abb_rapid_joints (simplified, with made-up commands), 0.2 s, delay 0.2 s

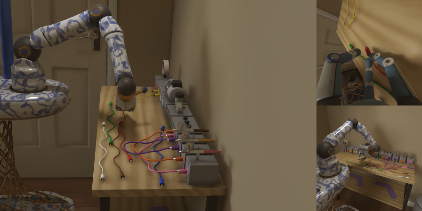R joints 1 57 -36 102 -108 -87 -164, 489 -2 50, 3 77 -64, -5 -64 -77, 16, tips 0 -32 147, 5 5 148, -8 4 147. Torso joints 531. Base. Camera 421 -1585 660, 13 93 -35, 99 -11 6
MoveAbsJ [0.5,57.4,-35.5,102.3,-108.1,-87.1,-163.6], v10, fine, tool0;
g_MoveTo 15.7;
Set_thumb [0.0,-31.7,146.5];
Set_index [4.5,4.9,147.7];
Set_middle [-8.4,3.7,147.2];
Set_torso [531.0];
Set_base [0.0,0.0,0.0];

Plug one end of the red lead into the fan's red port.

MoveAbsJ [-4.5,51.4,-33.3,113.2,-96.3,-83.9,-160.1], v300, fine, tool0;
g_MoveTo 0.7;
Set_thumb [0.0,-31.6,146.0];
Set_index [-4.3,3.7,143.8];
Set_middle [1.8,2.5,142.6];
Set_torso [532.5];
